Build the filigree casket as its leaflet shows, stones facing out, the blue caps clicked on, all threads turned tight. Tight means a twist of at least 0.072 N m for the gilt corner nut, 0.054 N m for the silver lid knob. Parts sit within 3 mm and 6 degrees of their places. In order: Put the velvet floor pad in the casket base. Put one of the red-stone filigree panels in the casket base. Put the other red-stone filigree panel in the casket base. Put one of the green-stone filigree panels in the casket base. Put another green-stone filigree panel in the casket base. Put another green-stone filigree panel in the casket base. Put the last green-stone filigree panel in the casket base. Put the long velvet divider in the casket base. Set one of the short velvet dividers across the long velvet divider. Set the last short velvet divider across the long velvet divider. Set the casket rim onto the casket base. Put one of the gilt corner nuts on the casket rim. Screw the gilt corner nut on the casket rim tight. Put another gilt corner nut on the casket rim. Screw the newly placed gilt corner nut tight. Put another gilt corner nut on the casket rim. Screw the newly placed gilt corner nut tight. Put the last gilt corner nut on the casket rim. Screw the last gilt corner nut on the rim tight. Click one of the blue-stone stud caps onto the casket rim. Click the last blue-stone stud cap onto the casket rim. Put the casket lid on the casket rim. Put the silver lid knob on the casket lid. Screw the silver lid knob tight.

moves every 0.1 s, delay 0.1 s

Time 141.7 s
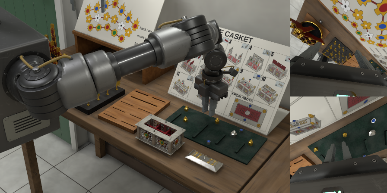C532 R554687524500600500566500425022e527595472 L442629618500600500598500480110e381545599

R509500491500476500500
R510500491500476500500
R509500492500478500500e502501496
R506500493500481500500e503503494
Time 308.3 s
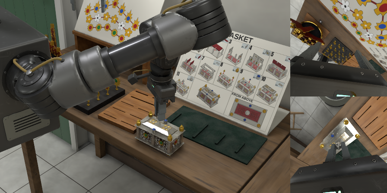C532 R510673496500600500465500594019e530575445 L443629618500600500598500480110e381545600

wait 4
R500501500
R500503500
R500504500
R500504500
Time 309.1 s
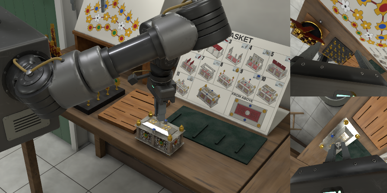C532 R510674496500600500465500594019e530575445 L442629618500600500598500480110e381545599

R500504499
R500505499
R500505500
R500505500
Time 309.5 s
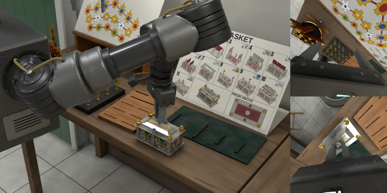C532 R510675496500600500465500594019e530577446 L442629618500600500598500480110e381545599

R500504500
R500504500
R500504500
R499505500
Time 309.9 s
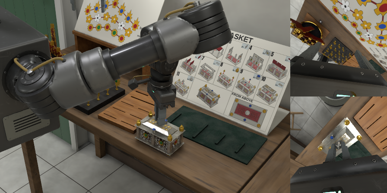C532 R510677496500600500465500594019e531578446 L442629618500600500598500480110e381545599

R499504500
R500500500
hold
hold
hold
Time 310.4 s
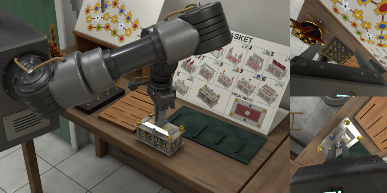C532 R510678496500600500465500594019e531579447 L442629618500600500598500480110e381545600

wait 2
R500500500500504500500
R500500500500525500500
R500500500500547500500
R500500500500557500500e501502499
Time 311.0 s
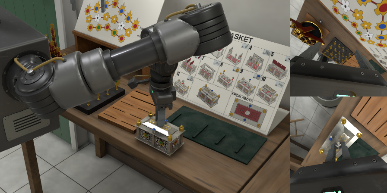C532 R510678496500600500511500599019e531580446 L442629618500600500598500480110e381545599

R500500500500559500500
R499500500500559500500
R499500500500560500500e501502499
R499500500500559500500
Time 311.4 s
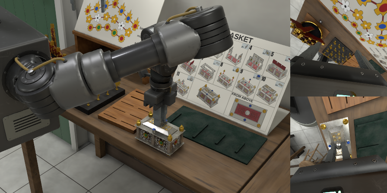C532 R510678496500600500577500563019e532581446 L443629618500600500598500480110e381545600

R499500500500559500500
R499500500500560500500e501502499
R500500500500560500500
R500500500500560500500
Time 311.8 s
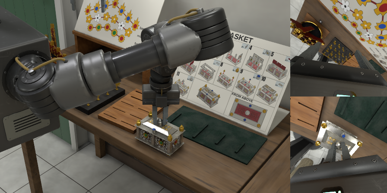C532 R510678496500600500595500470019e532582446 L442629618500600500598500480110e381545600

R500500500500559500500e501502499
R500500500500559500500
R499500500500559500500
R499500500500559500500e500502500
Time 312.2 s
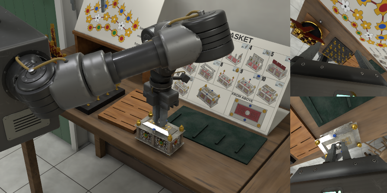C532 R510678496500600500548500412019e533583445 L442629618500600500598500480110e381545600

R500500500500560500500
R500500500500559500500
R500500500500559500500e501503500
R500500500500559500500
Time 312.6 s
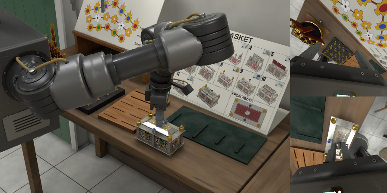C532 R510678496500600500453500412019e533584445 L442628618500600500598500480110e381545599

R500500500500560500500e500501501
R500500499500560500500
R500500499500559500500
R500500500500559500500e500501501
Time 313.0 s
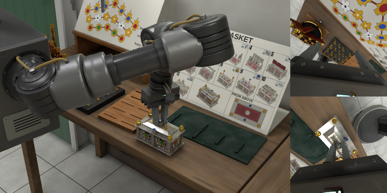C532 R510678496500600500402500481019e533586445 L442629618500600500598500480110e381545600

R500500500500560500500
R500500500500560500500
R499501500500556500510e501502500
R500501500500537500508
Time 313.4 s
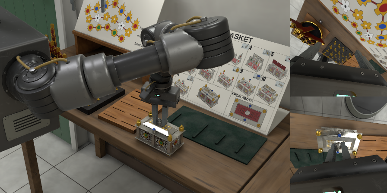C532 R510678496500600500416500554019e534586445 L442629618500600500598500480110e381545600

R500500500500512500500
R500500500500480500500
R500500500500454500500
R500500500500442500500e499496500
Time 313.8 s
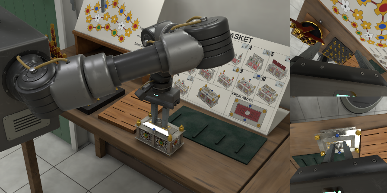C532 R510679496500600500403500525027e534586445 L442629618500600500598500480110e381545600

R500499500500440500500
R499499500500440500500
R499500500500440500500e499497501
R500500500500440500500
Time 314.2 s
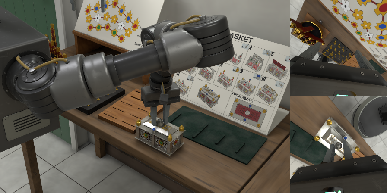C532 R510678496500600500419500441027e533585445 L442629618500600500598500480110e381545599

R500500500500441500500
R500500499500440500500e499497500
R500500499500440500500
R500499500500439500500
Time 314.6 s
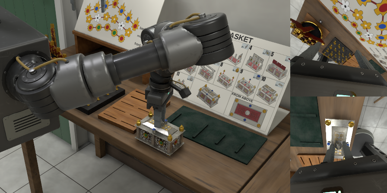C532 R510678496500600500496500400027e533584445 L442629618500600500598500480110e381545600

R500500501500440500500e499496501
R500500500500440500500
R499500500500441500500
R500500499500440500500
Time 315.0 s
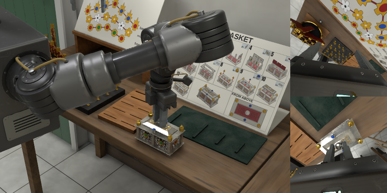C532 R510678496500600500574500433027e533583446 L442629618500600500598500480110e381545599

R500500499500440500500e499496500
R500500500500440500500
R500499500500440500500
R500499500500440500500e499496500
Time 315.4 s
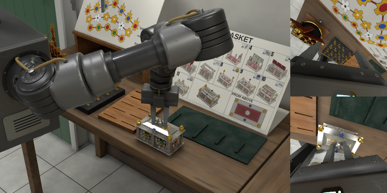C532 R510678496500600500599500516027e532582446 L442629618500600500598500480110e381545599

R500500500500440500500
R500500500500440500500
R500500500500440500500e499497500
R500500500500440500500
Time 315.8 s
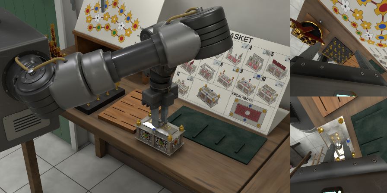C532 R510678496500600500550500587027e532581446 L442629618500600500598500480110e381545600

R500500500500440500500
R500500500500440501500e498495501
R500500500500444500488
R500499500500465500500
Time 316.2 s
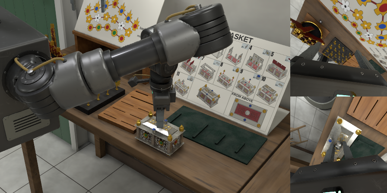C532 R510678496500600500477500597027e531579446 L442628618500600500598500480110e381545600

R499500500500487500500
hold
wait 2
R500500500500500500493
R500500500500500500504
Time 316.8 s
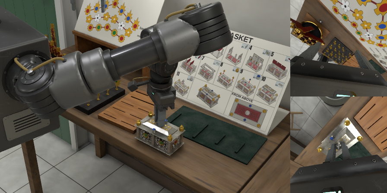C532 R510678496500600500465500594019e531579446 L442629618500600500598500480110e381545600

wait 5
R500500500500525500500
R500500500500549500500
R500500500500559500500e501502500
R500500500500559500500
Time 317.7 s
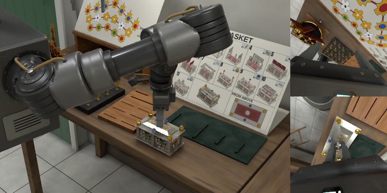C532 R510678496500600500533500595019e531580446 L442628618500600500598500480110e381545600

R500500500500559500500
R500500499500560500500e501502498
R500500499500560500500
R499500500500560500500
